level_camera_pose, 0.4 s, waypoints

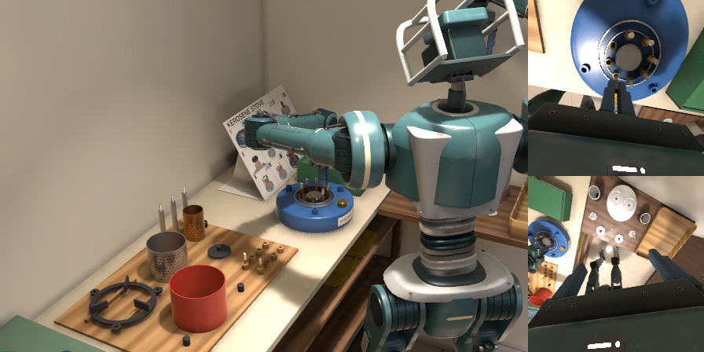R 593 584 1891, 0 100 0, 99 0 12, 110. L 156 963 1810, -1 100 0, 49 1 87, 6. Base. Camera 1101, -1 46 89, 100 3 0
R648646723500600500599500512110 L539741703499600500549501587006 B500500500

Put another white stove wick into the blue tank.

L539743703499600500549501587004
